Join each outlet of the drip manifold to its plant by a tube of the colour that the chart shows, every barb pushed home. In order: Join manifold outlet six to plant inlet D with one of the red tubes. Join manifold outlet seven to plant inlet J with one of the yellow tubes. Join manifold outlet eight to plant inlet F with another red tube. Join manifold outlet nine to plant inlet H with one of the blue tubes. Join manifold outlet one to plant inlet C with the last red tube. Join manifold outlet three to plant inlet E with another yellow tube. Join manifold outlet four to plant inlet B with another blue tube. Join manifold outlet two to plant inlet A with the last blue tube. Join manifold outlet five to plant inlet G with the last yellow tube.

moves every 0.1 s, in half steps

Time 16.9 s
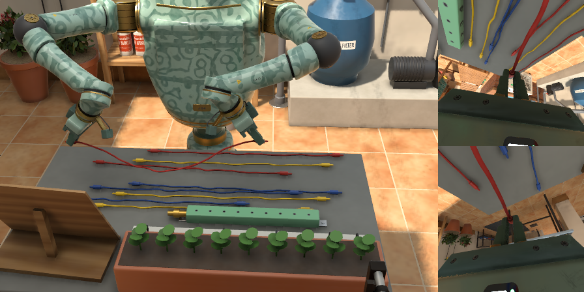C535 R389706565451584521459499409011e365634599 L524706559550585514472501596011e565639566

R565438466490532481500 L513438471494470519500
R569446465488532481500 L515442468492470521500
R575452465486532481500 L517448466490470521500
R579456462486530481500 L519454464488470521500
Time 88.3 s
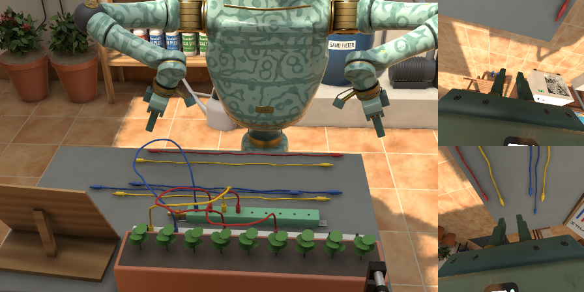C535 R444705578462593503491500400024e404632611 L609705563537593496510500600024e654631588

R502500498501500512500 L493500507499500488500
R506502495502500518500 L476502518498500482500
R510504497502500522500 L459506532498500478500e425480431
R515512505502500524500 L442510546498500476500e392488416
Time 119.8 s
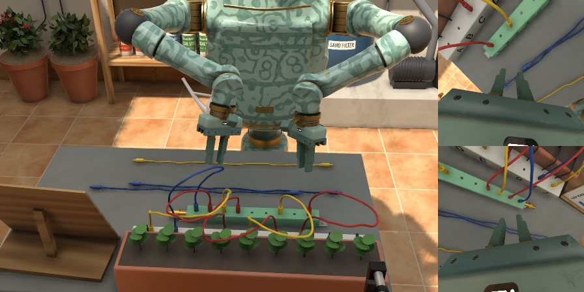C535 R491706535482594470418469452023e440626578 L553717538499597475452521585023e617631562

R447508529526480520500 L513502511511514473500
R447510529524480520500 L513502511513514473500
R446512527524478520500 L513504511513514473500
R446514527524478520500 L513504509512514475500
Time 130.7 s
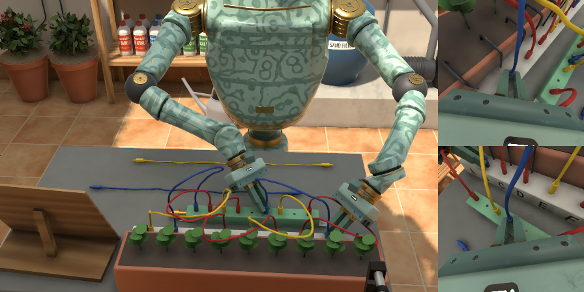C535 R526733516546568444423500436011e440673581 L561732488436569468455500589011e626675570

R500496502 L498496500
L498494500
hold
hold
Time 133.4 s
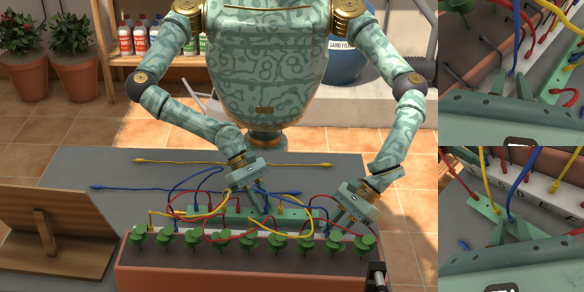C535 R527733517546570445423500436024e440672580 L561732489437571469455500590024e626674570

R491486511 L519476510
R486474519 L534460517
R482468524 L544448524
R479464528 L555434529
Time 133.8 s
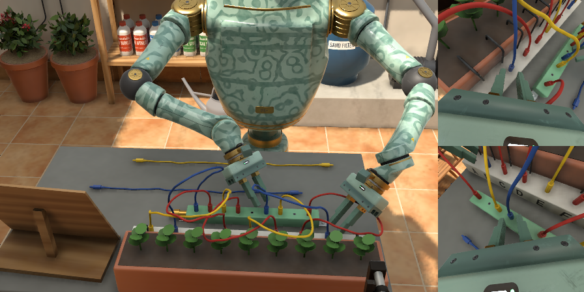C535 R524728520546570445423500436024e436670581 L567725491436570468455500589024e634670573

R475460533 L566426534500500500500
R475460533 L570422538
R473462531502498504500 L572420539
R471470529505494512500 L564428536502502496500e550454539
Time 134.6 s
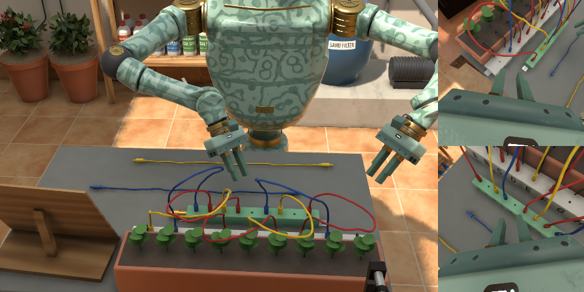C535 R509716532536581454429493430024e424654586 L589699505444577471458504591024e654654586

R420490528519486532500e481438512 L475490535509510465500
R416494526519486532500e483450514 L467496535509510465500
R416496526519486532500 L461500536507510465500
R414498524519486532500 L457504536507510463500
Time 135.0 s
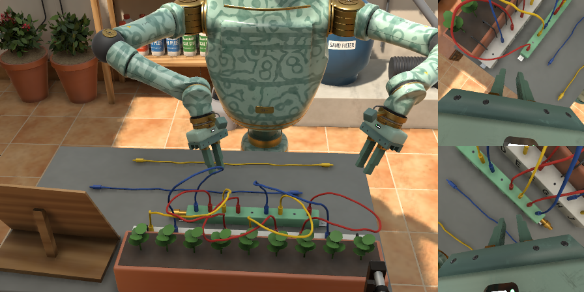C535 R492715537521592467438487423024e420643589 L583698512463590478466508594024e649649581

R412500522519486534500 L453506539507510463500
R412502522517486535500 L451510539509510463500
R412502522517486535500 L449514539509510463500
R410504523519486532500 L445516539509510463500
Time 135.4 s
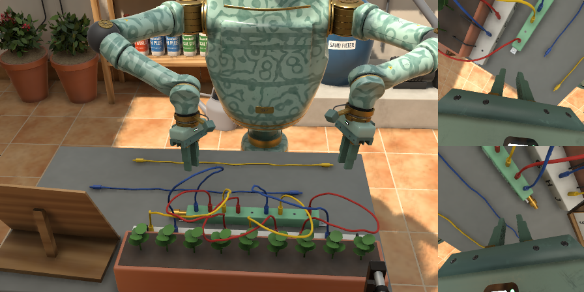C535 R474715542501598480450483415024e417639592 L573700520487598485475511596024e639644572

R410506523519486532500 L443518540507510463500
R410508523517486535500 L445520539507510463500
R410508521517486535500 L445524539509510463500
R410508521517486533500 L445528539509510463500
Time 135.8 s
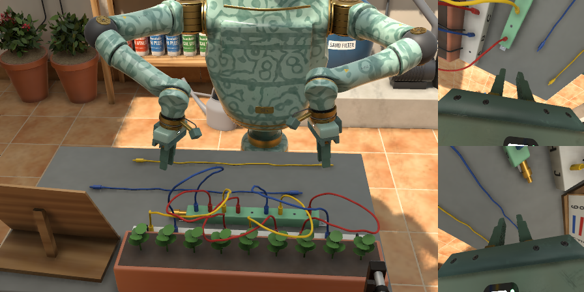C535 R456717546480598491462484409024e415637595 L562705528512599490485512598024e621639562

R409510519517486533500 L443530540509510463500
R412514520517488533500 L445532537507510463500
R412516520517488535500e496516502 L447536537507510463500
R411518518517486533500e491524507 L451540537507510465500
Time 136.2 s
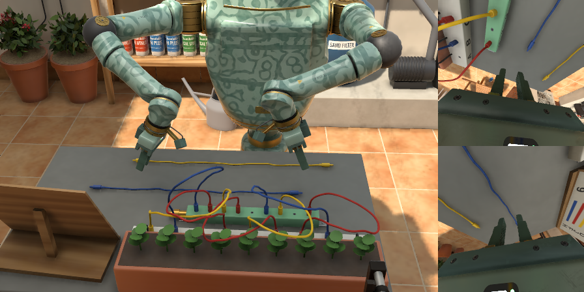C535 R437720550459591499474488404024e413638596 L550712536538592494494509599024e596638557

R411522518517486533500e491536507 L451546537507510465500
R413532518517486533500e492540505 L457556534509510463500
R415536516517486533500e494548505 L463560532509510463500
R427542515515488529500e498550502 L474564527507510467500
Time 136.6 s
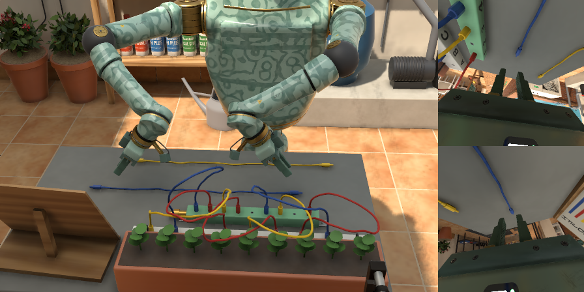C535 R419726553440580505485495401024e411646598 L541723543560580496503503600024e571646560

R441546514512490525500 L486562519504510474500e436580528
R459544510508492517500 L499556512502506484500e474580521
R474538504503496510500 L507546505e497560510
R488522501 L508526501500502498500
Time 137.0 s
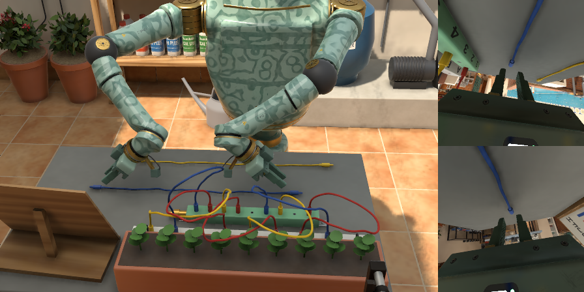C535 R410735555430571507491500400024e412653597 L540734546570571495507500600024e563661564

L504510500
hold
hold
R486508503500498500500 L514510501
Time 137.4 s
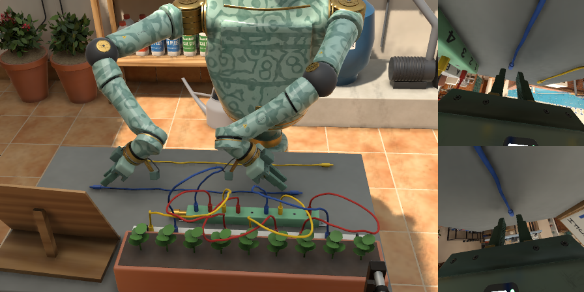C535 R409736555429571506491500400024e412654597 L540736546571571494508500600024e563662564

R474518502502496500500 L528520499498498502500
R470524505 L532524499
R476522502 L528524499
R482518504 L518522500
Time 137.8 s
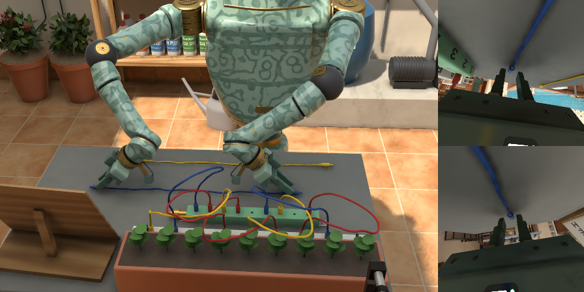C535 R404741556429570506492501400024e411656599 L546741545570571494507501600024e568664563

R488514501 L512514501
R494508501 L506506499
R498502500e497506506 L504504500
Re495508509
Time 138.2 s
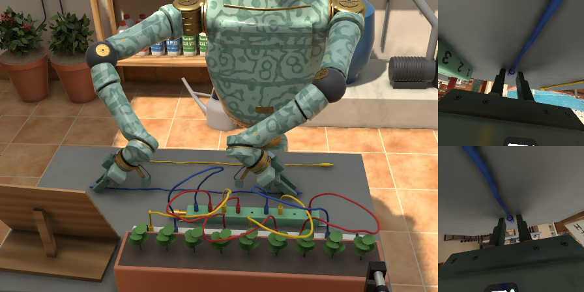C535 R402743556429571506492500400024e411658600 L547743545570571494507501600024e569666563

hold
hold
R500500502500500500476 L500498502500500500476
hold
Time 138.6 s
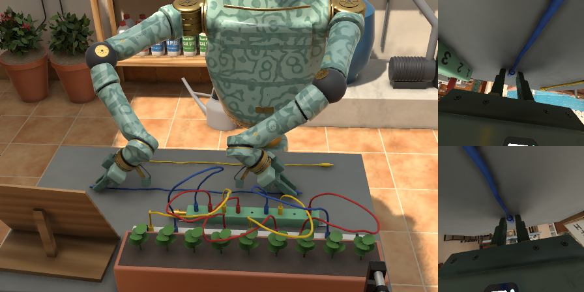C535 R402743556429571506492500400012e411658600 L548743545570571494507501600015e569666563

hold
hold
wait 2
R500478500500502496500 L500476500500496502500
R502450498499506494500 L502450500501492506500
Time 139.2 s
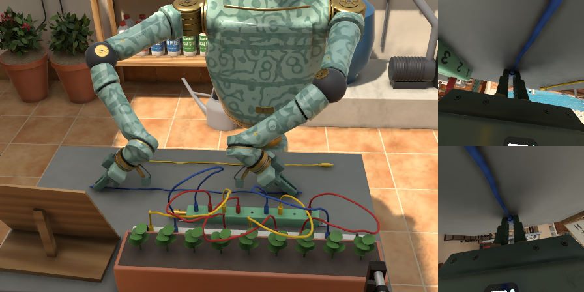C535 R402741556430571506492500400011e410658601 L547742545570571495506501600011e570665563

R510420495499512492500 L504422498501488510500
R519406492499516490500 L506408495501482510500
R529398489499520486500 L507400493499476512500
R537400486498522484500 L509402491500474516500
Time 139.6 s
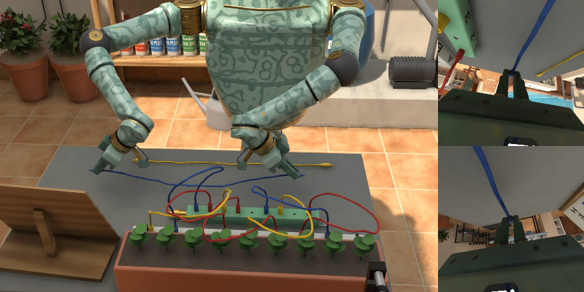C535 R406723554437577511482500402011e407648604 L548724544564577502495501600011e576649559

R549406483496524484500 L513408487500470518500
R560412480494526482500 L514414483498468518500
R568418477494528480500 L516422480496468518500e558450500
R572428479492530481500 L518430478496470520500e560460502
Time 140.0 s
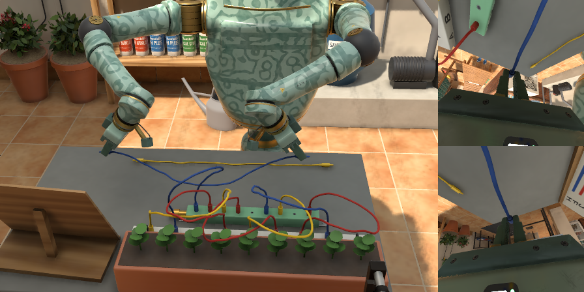C535 R417705551450585519465500406011e410638601 L551706541551585513474501596011e587636558

R578436479492530481500 L520438474494468521500
R582442480490528479500 L521446472492468521500
R586448478488528479500 L521452470490470521500
R590454479486530479500 L521456468488472521500
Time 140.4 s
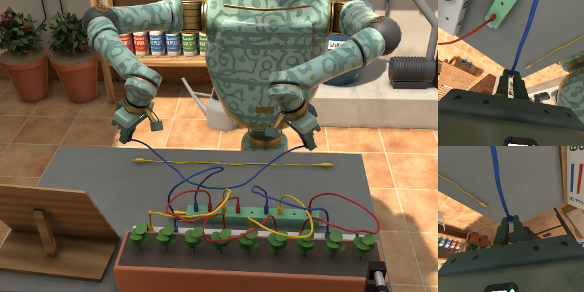C535 R434693546467592521447500415011e415629596 L555695535534592518453500588011e599629559

R594460479486530479500 L523462466488472519500
R596464479484528479500 L525468464486472519500
R598470477482528480500 L524472462484476520500
R600474478480528482500 L524476460482478522500
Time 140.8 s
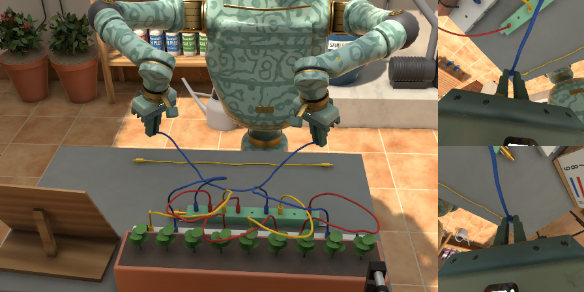C535 R454685542484598515431500428011e421624592 L560687527517598513437500577011e610627561

R602480478480526482500 L522482460482480522500
R604486478478526482500 L524486458482482520500
R606492478476526482500 L524492458480486520500
R607498480474524482500e530488481 L524496456478490520500
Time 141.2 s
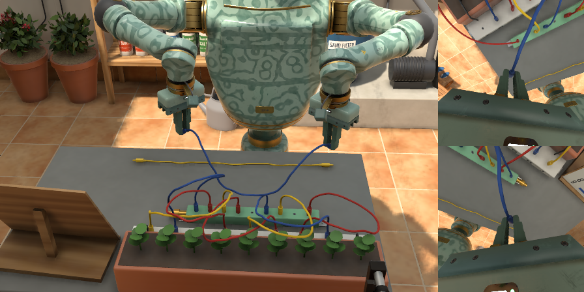C535 R475682537498600502418500443011e426622588 L565684518501600502427500568011e620629564

R609502480472524483500e528494481 L524502456478494520500
R608506478472522485500e536496476 L524506456478496520500
R608512476470520485500 L522512456476500522500
R606518476468520485500 L522518456476504522500
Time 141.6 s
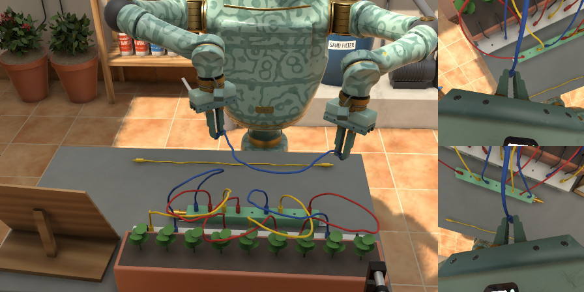C535 R498683533508598483410500457011e434620583 L570686509486598486425499566011e630635567

R606526478466520485500 L522524456474510523500
R604532478467518487500 L520528456474514523500
R600538476467516489500 L520536460476516524500
R592544475467514489500 L518540462478518524500
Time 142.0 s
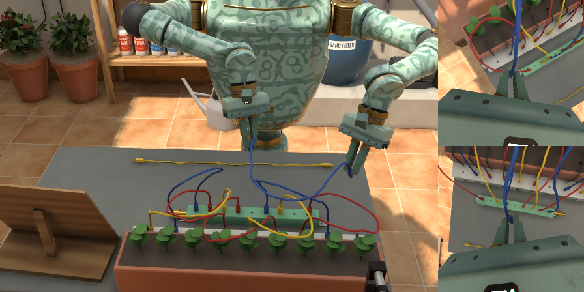C535 R519690528512591461405500470011e447621577 L574692499469591472431499573011e638645571

R582548476467512489500 L515546464478522524500
R576552477467510491500 L513550467478524526500
R568560477467510493500 L511556471480524526500
R562566476469510493500 L511560473484524524500
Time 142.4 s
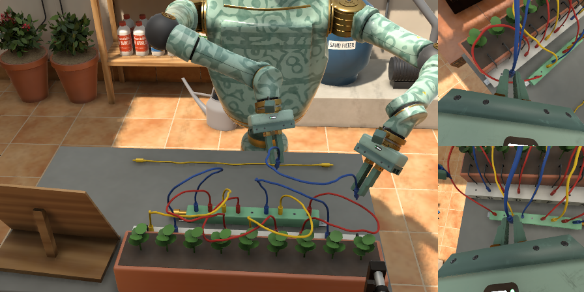C535 R535701523513580441402500478011e463629571 L577702492449579466444499583011e641657574

R554576475473508494500 L506572475486520521500
R546584472480506496500 L502580480490516517500
R532580475486502497500 L497578486493510511500
R518570480e532558499 L493566491
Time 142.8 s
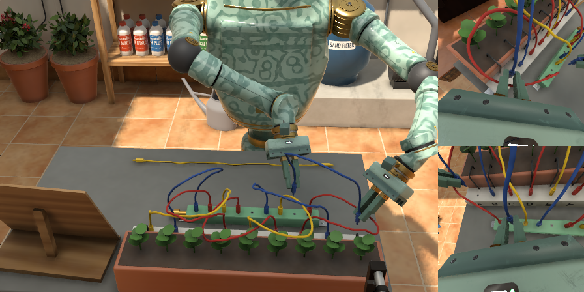C535 R545717517512571430401501483011e475645568 L578718488436569468455499589011e636670574

R507554489 L491550495
R502538496 L494536499
R498520500 L498518500
R498508500 L500506502
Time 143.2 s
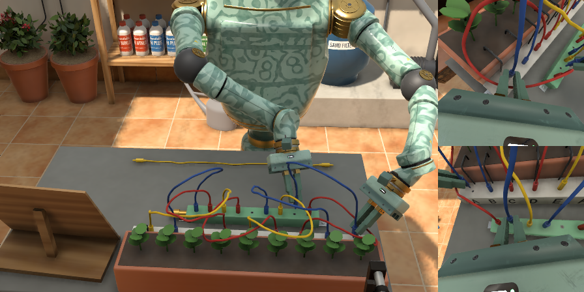C535 R546726516513570429402501483011e477651568 L577726487435569468455500589011e633674573

hold
hold
hold
hold
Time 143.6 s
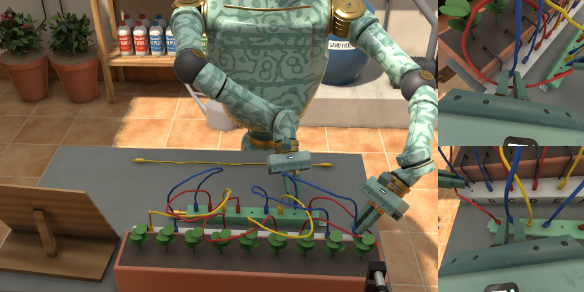C535 R546726515513570429402501483011e477651568 L577726487436569468455500589011e633674573

hold
R498498500
hold
hold
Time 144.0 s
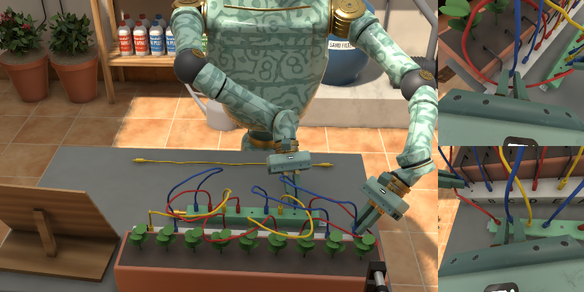C535 R546726515513570429402501483011e477651568 L577726487436569468455500589011e633674573

R500498502
hold
hold
hold
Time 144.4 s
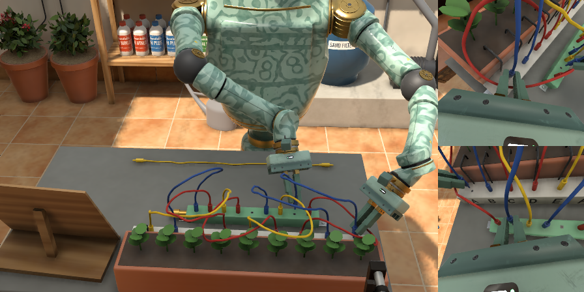C535 R546726515513570429402501483011e477651568 L577726487436569468455500589011e633674573

hold
hold
hold
R500510502 L500506502
R500522502 L500512504
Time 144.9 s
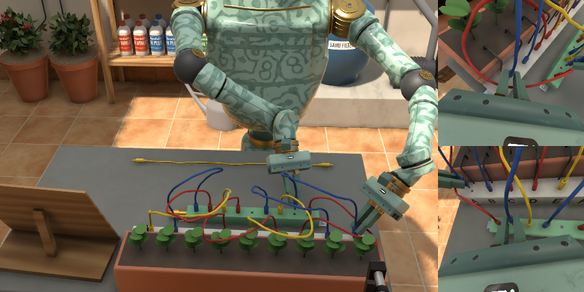C535 R546726515513570429402501483011e477652568 L577726487436569468455500589011e633674573

R500522502 L498514504
R500516502 L498512502
R498512502 L498514500
R498512502 L500514500
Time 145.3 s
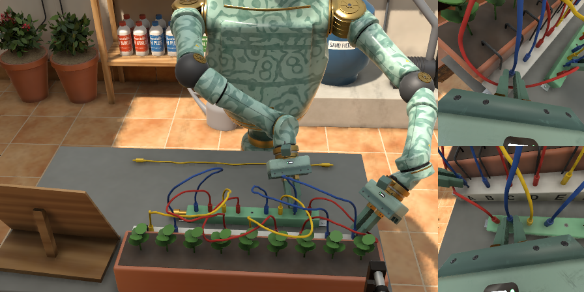C535 R546730516513570429402501483011e478655569 L577729487435569468455500589011e632676573

R498508502
R500506500
hold
hold
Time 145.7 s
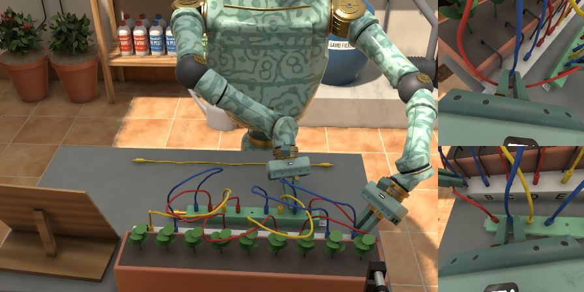C535 R546731516513569429402501483011e478656569 L577730487435569467455500589011e631676574

hold
hold
R500514500 L498514500
R500522502 L498522500
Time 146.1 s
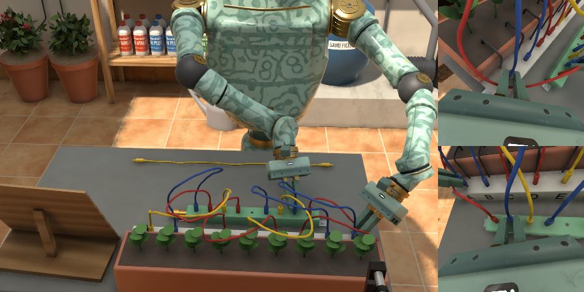C535 R546731516513569429402501483011e478656569 L577730487435569467455500589011e631676574

R500528500e510512503 L498528500
R500532500 L498530500
R500528500 L498530500
L498520500
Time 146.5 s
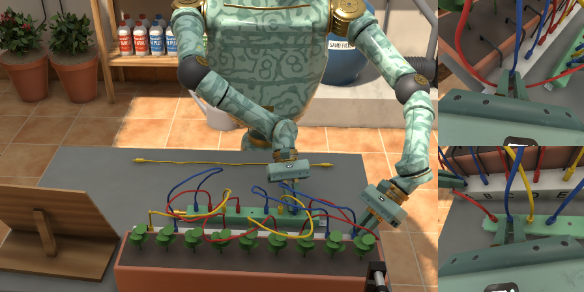C535 R546733516513568427402500483011e479658569 L577732487435568466455500589011e630678574

R500516502 L498512500
R500508502 L498504500
R500502502 L498498500e504488496
R500498502 L498494500e504488496
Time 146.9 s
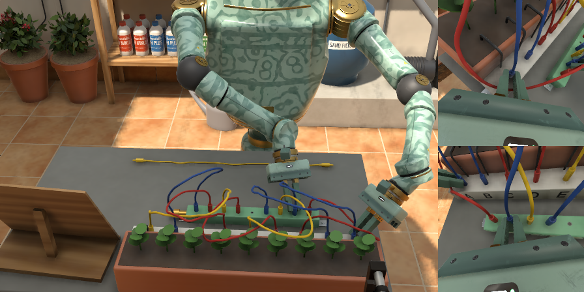C535 R546733515513569429402501483011e479657569 L577732487435569467455500589011e631677574

R500496502
hold
hold
hold
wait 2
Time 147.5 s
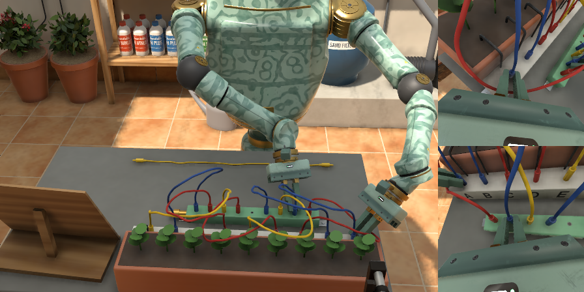C535 R546733515513570430402501483011e479657569 L577732487436570468455500589011e631676573

hold
R500498502 L500498502500500500500
hold
hold
hold
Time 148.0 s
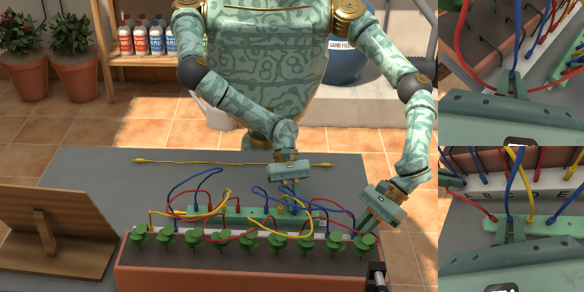C535 R546733515513570430402501483011e479657569 L577732487436570468455500589011e631676573

hold
hold
hold
hold
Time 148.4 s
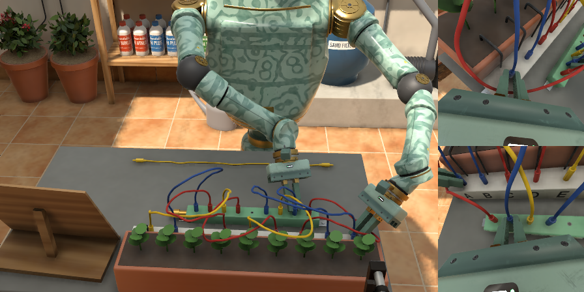C535 R546733515513570430402501483011e479657569 L577732487436570468455500589011e631676573

hold
R500498502500500500513 L500498502500500500513
hold
hold
hold
